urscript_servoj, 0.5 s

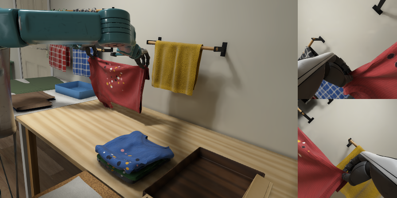R joints 105 43 -108 89 22 -31 83, 706 -202 321, 55 12 -82, 80 18 57, 0, tips 16 43 122, 21 56 125, 4 56 124. L joints 90 36 -85 91 14 -69 82, 701 208 320, 56 12 -82, -80 -17 -57, 0, tips 15 -41 123, 21 -55 124, 5 -55 124. Torso joints 314. Base. Camera -101 -885 462, 76 59 -28, 63 -77 8
servoj([1.8327, 0.7551, -1.8834, 1.5461, 0.3873, -0.5358, 1.4423]) # right
rq_move(255) # right
set_thumb([0.016, 0.043, 0.122]) # right
set_index([0.021, 0.056, 0.125]) # right
set_middle([0.004, 0.056, 0.124]) # right
servoj([1.5622, 0.6219, -1.4879, 1.5885, 0.2420, -1.2015, 1.4296]) # left
rq_move(255) # left
set_thumb([0.015, -0.041, 0.123]) # left
set_index([0.021, -0.055, 0.124]) # left
set_middle([0.005, -0.055, 0.124]) # left
set_torso([0.314])
set_base([0.000, 0.000, 0.0000])

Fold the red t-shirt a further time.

servoj([1.7976, 0.8495, -1.9025, 1.7511, 0.3250, -0.6449, 1.4922]) # right
set_thumb([0.017, 0.054, 0.117]) # right
set_index([0.021, 0.047, 0.121]) # right
set_middle([0.004, 0.055, 0.123]) # right
servoj([1.4914, 0.7017, -1.4943, 1.7815, 0.2342, -1.3073, 1.4814]) # left
set_thumb([0.017, -0.053, 0.118]) # left
set_index([0.020, -0.045, 0.120]) # left
set_middle([0.005, -0.051, 0.122]) # left
set_base([0.000, 0.000, -0.0003])
